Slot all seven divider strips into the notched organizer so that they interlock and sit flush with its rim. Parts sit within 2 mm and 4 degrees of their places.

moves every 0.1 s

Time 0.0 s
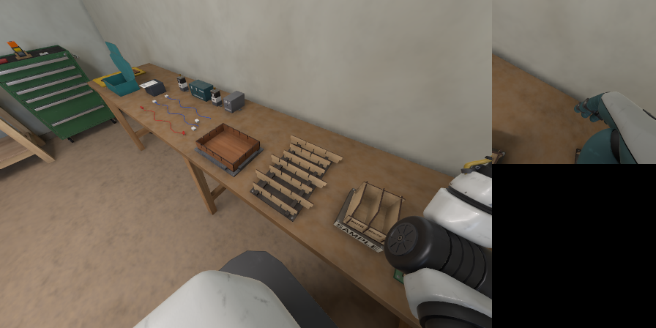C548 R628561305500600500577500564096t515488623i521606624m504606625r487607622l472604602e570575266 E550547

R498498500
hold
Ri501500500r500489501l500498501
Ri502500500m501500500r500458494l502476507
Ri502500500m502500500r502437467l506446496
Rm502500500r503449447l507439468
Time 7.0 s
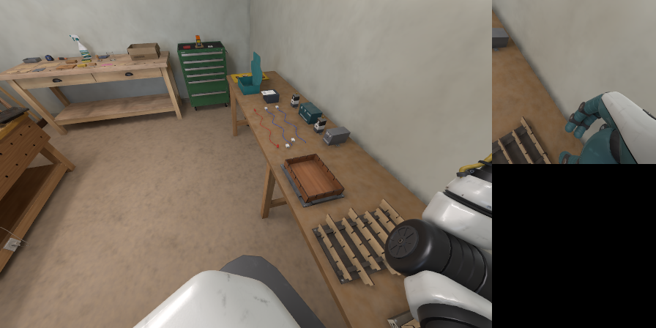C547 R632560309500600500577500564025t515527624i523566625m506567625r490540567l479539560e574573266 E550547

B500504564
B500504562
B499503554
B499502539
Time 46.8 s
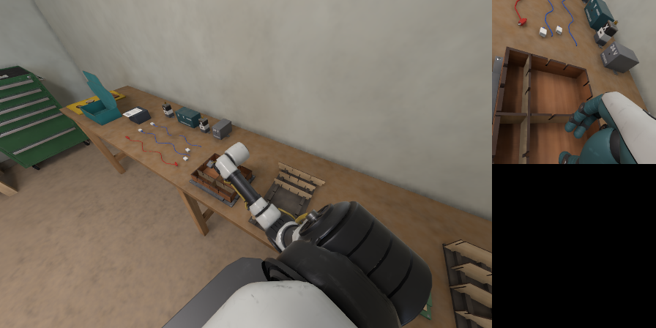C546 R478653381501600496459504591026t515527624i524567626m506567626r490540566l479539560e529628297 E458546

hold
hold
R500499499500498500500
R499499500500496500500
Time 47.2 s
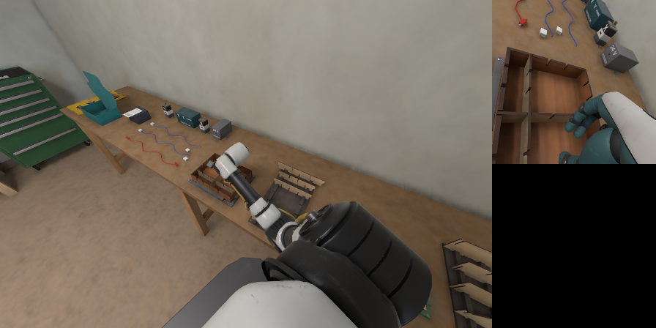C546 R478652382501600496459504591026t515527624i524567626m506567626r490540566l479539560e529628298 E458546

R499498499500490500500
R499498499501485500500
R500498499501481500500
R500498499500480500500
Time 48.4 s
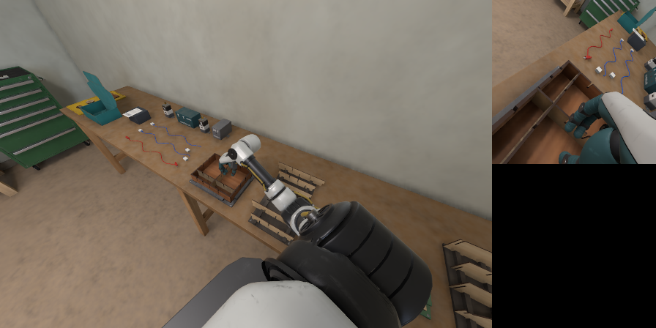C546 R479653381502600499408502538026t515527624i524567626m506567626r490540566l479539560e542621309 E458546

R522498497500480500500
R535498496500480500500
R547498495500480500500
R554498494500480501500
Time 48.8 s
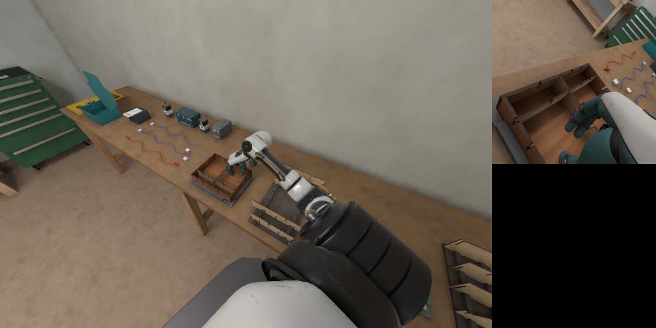C546 R489653380502600500401502514026t515527624i524567626m506567626r490540566l479539560e557613314 E458546

R556498494499479501500
R556498494499479501500
R556498494499480500500
R556498494500480500500
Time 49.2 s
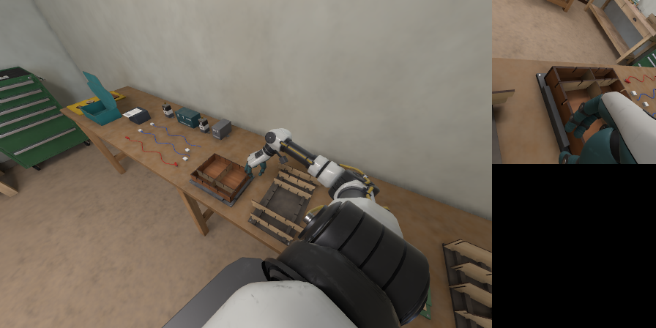C546 R514653378502600500402502482026t515527624i524567626m506567626r490540566l479539560e576595317 E458546

R555498494500480500500
R556498495499479501500
R556499494499479500500
R556499494499479500500
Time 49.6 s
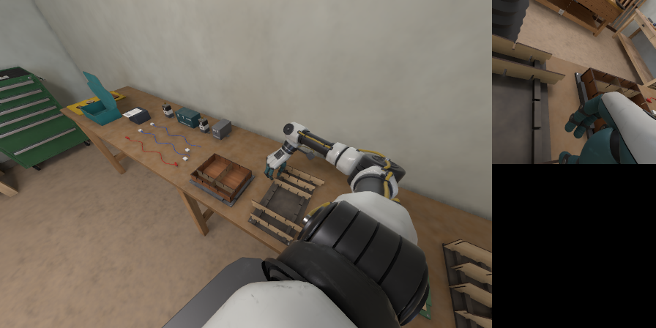C546 R534652377501600500409501458026t515527624i524567626m506567626r490540566l479539560e583582319 E458546

R556499494500480500500
R556498494500479500500
R555498493500479500500
R551499493499480500500
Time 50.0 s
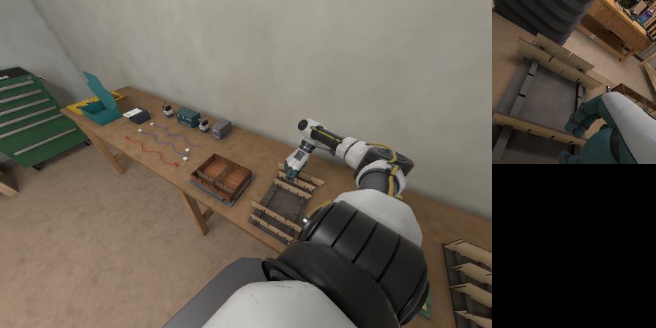C546 R556652375500600501425501434026t515527624i524567626m506567626r490540566l479539560e584578319 E458546

R543501494499481499500
R531503495500483499500
R518507496500489499500
R508510497500494499500
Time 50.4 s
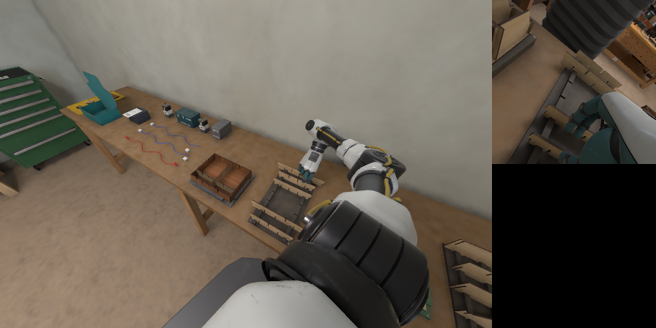C546 R573654373499600501443500418026t515527624i524567626m506567626r490540566l479539560e581582320 E458546

R500509498
R498505498
hold
hold
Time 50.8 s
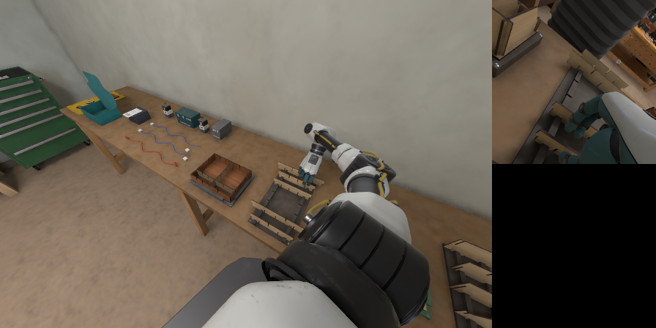C546 R574657373500600500446500416026t515527624i524567626m506567626r490540566l479539560e579586320 E458546

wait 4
R498497498
hold
hold
hold
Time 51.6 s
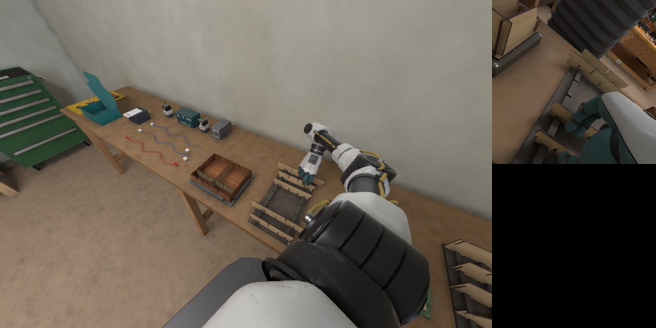C546 R574657373500600500446500416026t515527624i524567626m506567626r490540566l479539560e579585320 E458546

R499502498t500505500i500493500m500495500
R499507498
R499510498t500505500i500493499m500494500
R499510498t500504500i500492499m500494500
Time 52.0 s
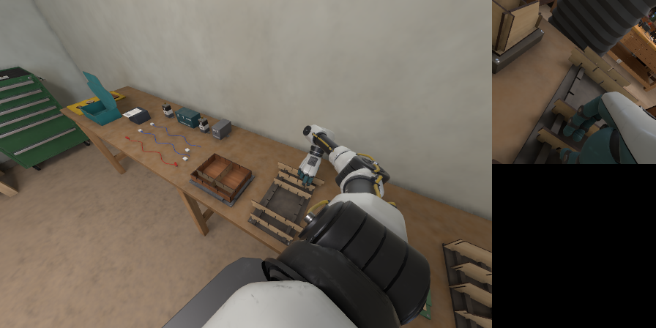C546 R574660373500600500446500416015t515531624i524560626m506562626r490540566l479539560e577588321 E458546

R499507498t500504500m500494500
R498503498t500504500i500495500m500494500
R499500498t500504500i500495500m500494500
Rt500505500m500494500
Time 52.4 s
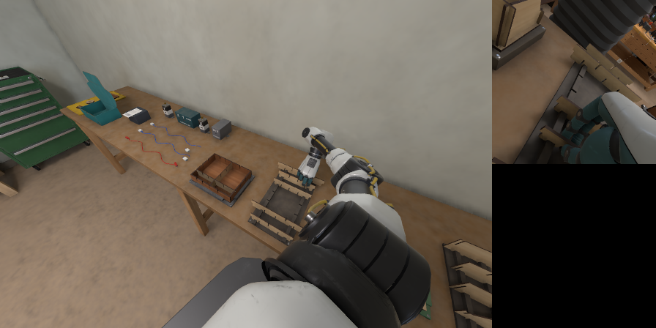C546 R574663373500600500446500416003t515536625i524553626m506554626r490540566l479539560e575590321 E458546

Rt500505500i500499500
Rt500503499i499497499m500498498
Rt501509497i498494498m500495497r500501498l500500498
R499495498t501514494i498491496m500493495r500500497l501500497
R499491498t501515494m499492496r500500497
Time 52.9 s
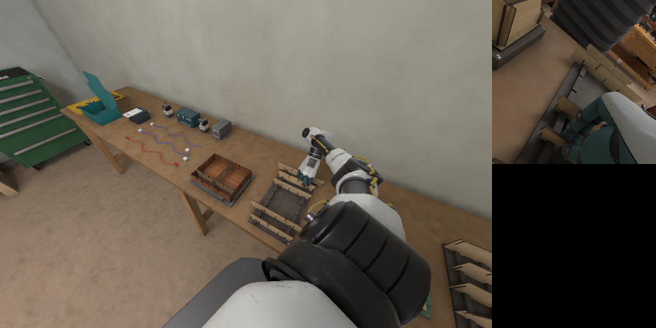C546 R574663373500600500446500416000t515538624i524552626m506553626r490540564l479539558e575590321 E458546

R499481498501500501500t501516494i498491497m499491496r500500497l501501497
R500471498r500500497
R499462498501501502500m500492496r500500497l500500498
R497461498501502502500r500500497l500500498
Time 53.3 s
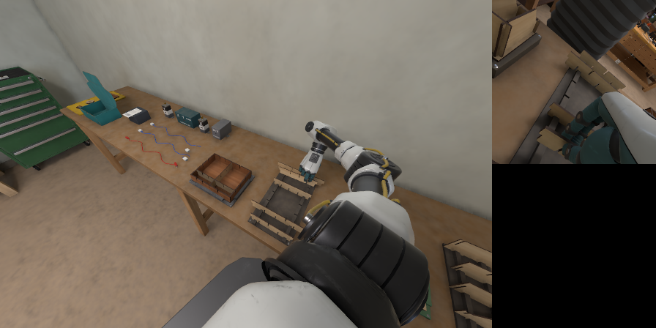C546 R574653373499600501445500416000t515538624i524551626m506552626r490540561l479540555e582581320 E458546

R489467500501504502500
R478478503500508501500r500501497l500501498
R464489507500513501500
R452495510500515501500
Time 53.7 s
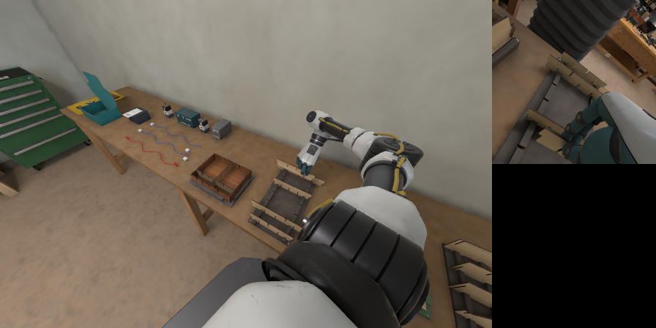C546 R566644376498600502437500422000t515538624i524551626m507552626r490541557l479541553e585572321 E458546

R445498512500516501500t502516495r499501499l500501498
R442498513500516501500
R443498512500516501500
R443498511500516501500t503516494r500502499
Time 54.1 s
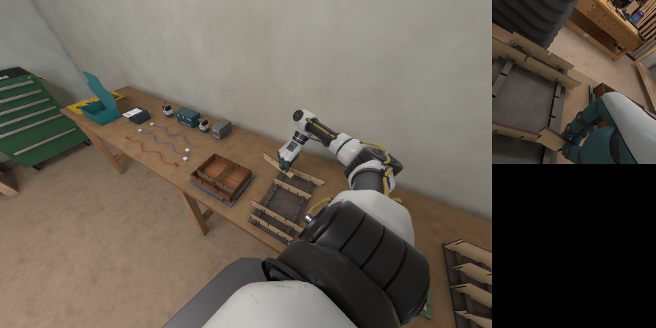C546 R547644380497600502423499436000t515538624i524551626m507552626r490542556l478542551e580582322 E458546

R444498510500517500500
R446499509500517500500
R446499508500517501500
R447499508500516501500
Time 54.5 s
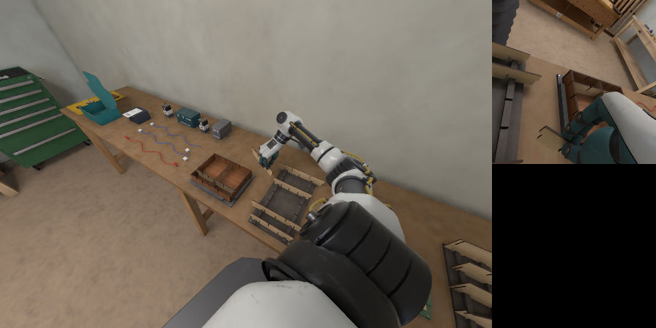C546 R522644385497600502409498458000t516538624i524551626m507552626r490543556l478542551e571592323 E458546

R448498507501516501500
R449498506501516500500
R450498505501516500500
R450498504500516501500
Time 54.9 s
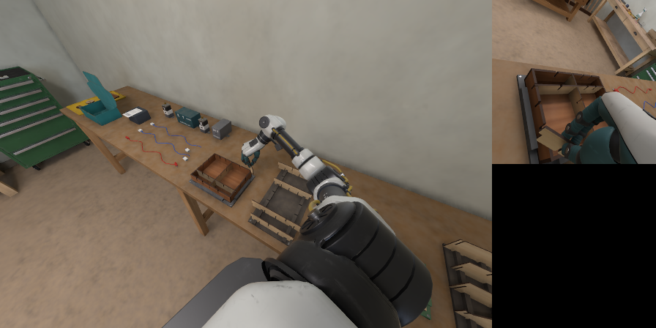C546 R502644388498600503402498479000t516538624i524551626m507552626r490543556l478542551e558602323 E458546

R451499503500516501500
R452499502500516501500
R452498501501516500500
R454498500501516500500
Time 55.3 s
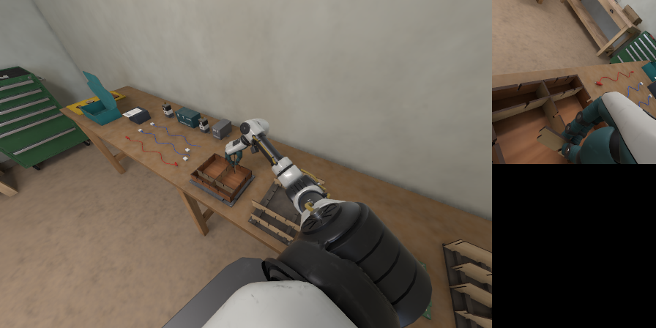C546 R482644390497600503400497502000t516538624i524551626m507552626r490543556l478542551e543611321 E458546

R454498499501516500500
R455498499501517501500
R456498498501516501500
R457499497501516500500
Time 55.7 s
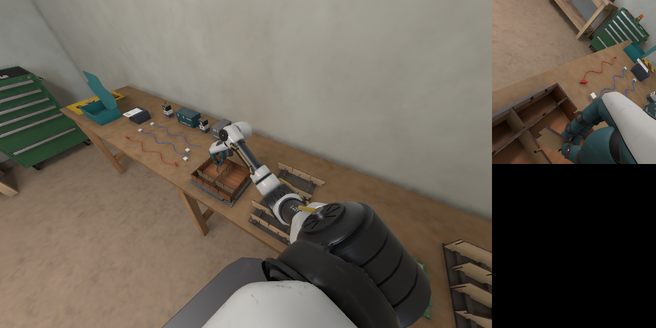C546 R464644390497600504403496524000t516538624i524551626m507552626r490543556l478542551e525616317 E458546

R458498496501516500500
R459498495501516500500
R465498495501516500500
R472500495501514500500
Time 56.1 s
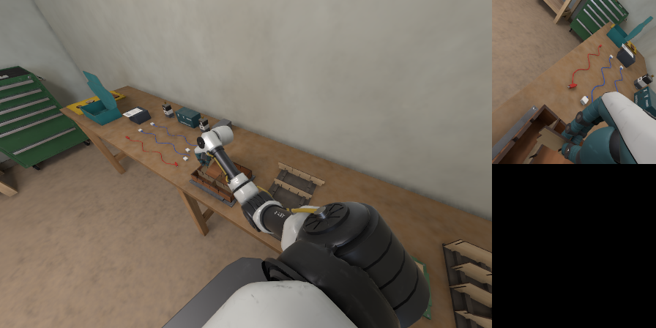C546 R450644390498600505410496542000t516538624i524551626m507552626r490543556l478542551e509617311 E458546

R482501497501511501500
R492503498
R498504499500503500500
R500503498
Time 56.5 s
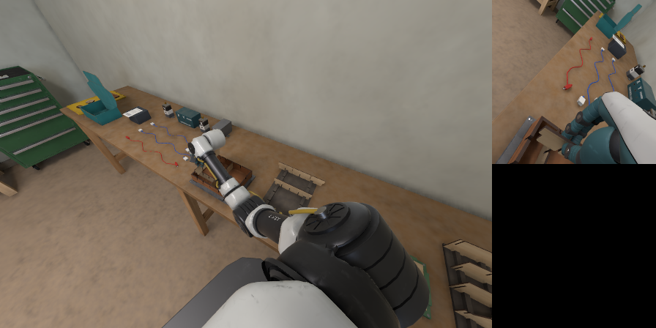C546 R444645389498600506416495554000t516538624i524551626m507552626r490543556l478542551e504618308 E458546

R499501498
hold
hold
hold
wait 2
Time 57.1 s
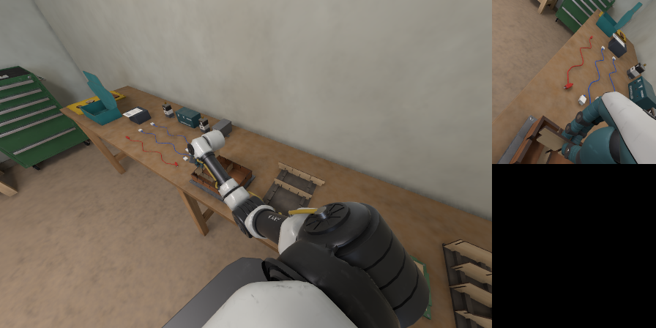C546 R443646389498600505416496554000t516538624i524551626m507552626r490543556l478542551e503618308 E458546

R501498499
R502498499
hold
hold
hold
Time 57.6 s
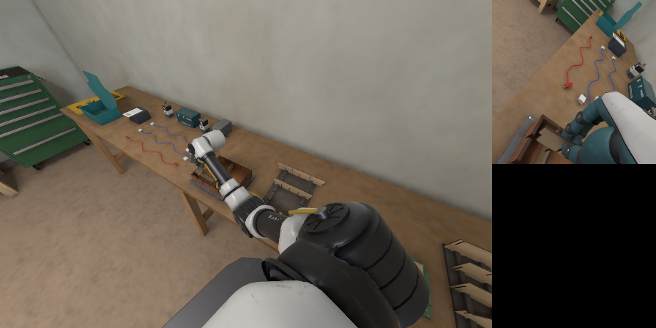C546 R444646389498600505416496554000t516538624i524551626m507552626r490543556l478542551e504618308 E458546

R498502500500501502500
R498506500500502504500
R499509500
R499507499
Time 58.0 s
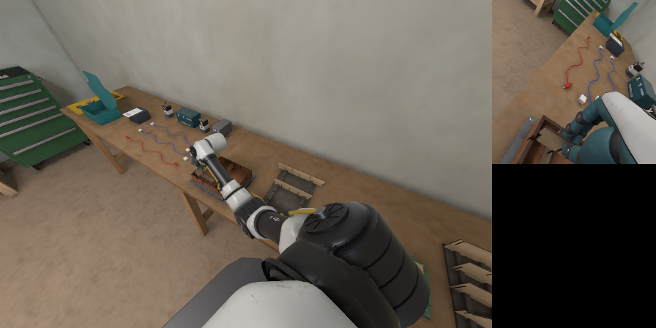C546 R443649390495600505417493556000t516538624i524552626m507552626r490543556l478542551e505619307 E458546

R499506499
R500507498
R500508498
R500509498
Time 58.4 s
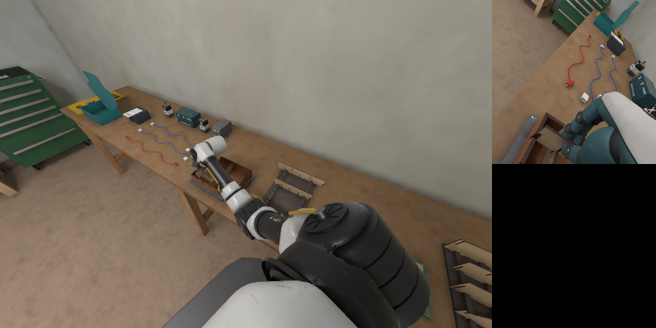C546 R443652390494600505417492556000t516538624i524551626m507552626r490543556l478542551e505619307 E458546

R500508499
R500507499500500500500
R500504498
hold
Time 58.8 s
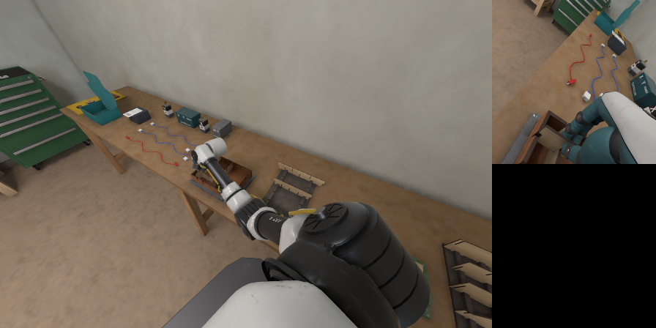C546 R443655390494600505417492556000t516538624i524551626m507552626r490543556l478542551e505619307 E458546

hold
R500499499
hold
R500500499
R500502499
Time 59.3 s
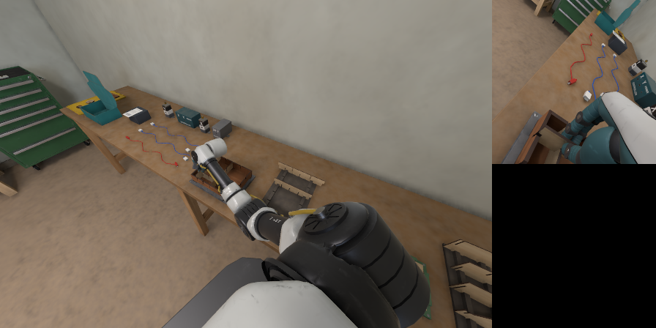C546 R443655390494600505417492556000t516538624i524552626m507552626r490543556l478542551e505619307 E458546

R500504498
R500506498
R501506499
hold
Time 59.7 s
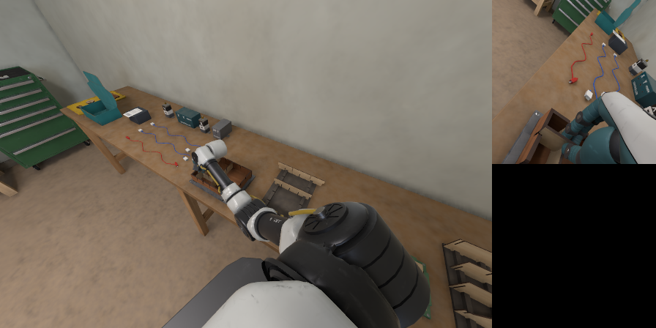C546 R443657390494600505417492556000t516538624i524551626m507552625r490543556l478542551e505620307 E458546

R500501499
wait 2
Rt501508497i499496498m499496498
R500499498t501500500i500499500m500499500
R500498498t500498500i500502500m500502500
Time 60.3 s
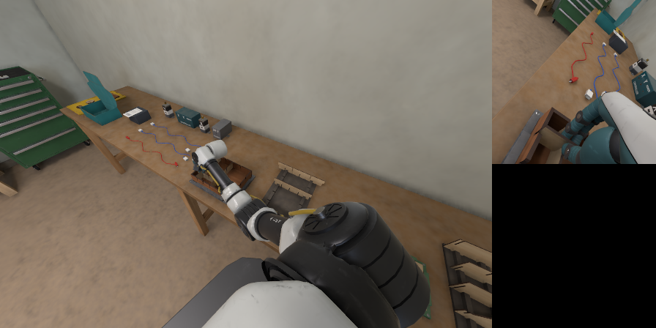C546 R443657390494600505417492556000t516537624i525552626m507553626r490543556l478542551e505620306 E458546

R500497499t500496500i500504500m500504500
R500494499499500500500t500494500i499509499m500508499r500499502l500499501
R500489499499499499500t499494500i501512500r500496504l501498505
R500486499498499498500t499498500i500510500m500504500r500499505l500499504
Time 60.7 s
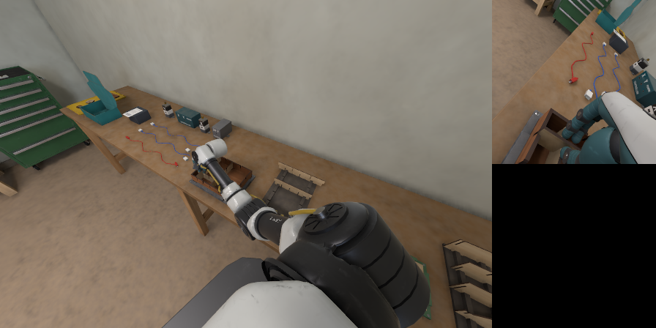C546 R443656390495600504417493556010t516533624i524556627m507558625r490543557l478541551e505619307 E458546

R500486499497499496500t499502500i500502499r500499503l501498504
Rr500501504l500499504
R499495498t500502500l501499504
Ri500499500r500501503
